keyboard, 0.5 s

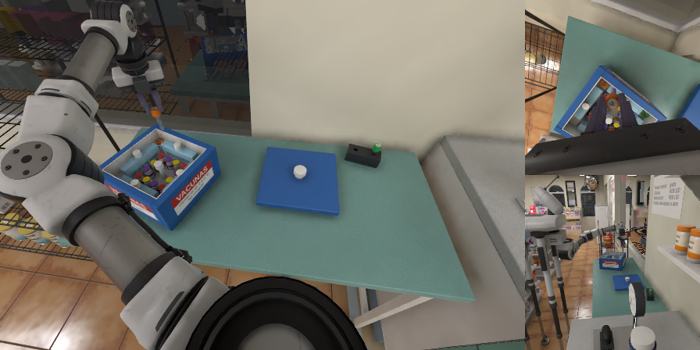R -312 382 571, -3 99 10, 92 -1 39, 22. Base. Head 8 50. Camera 600, 0 77 64, 100 0 0

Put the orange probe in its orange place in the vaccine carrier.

> a23 f37 x7
